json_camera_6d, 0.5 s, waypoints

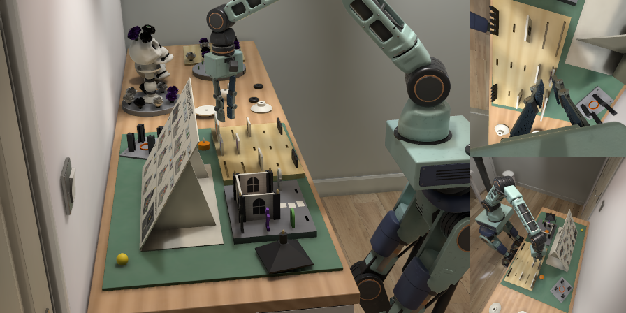R -26 -127 2032, 3 90 43, -81 28 -51, 22. Base. Camera 918, -4 -90 -43
{"arm": {"position": [-0.026, -0.127, 2.032], "rotation": [0.581, 0.334, -0.742, -0.813, 0.276, -0.513], "gripper": 0.022}, "base": [0.000, 0.000, 0.000]}

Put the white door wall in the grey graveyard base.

{"arm": {"position": [-0.056, -0.153, 2.160], "rotation": [0.126, 0.432, -0.893, -0.991, 0.084, -0.099], "gripper": 0.022}, "base": [0.000, 0.000, 0.000]}
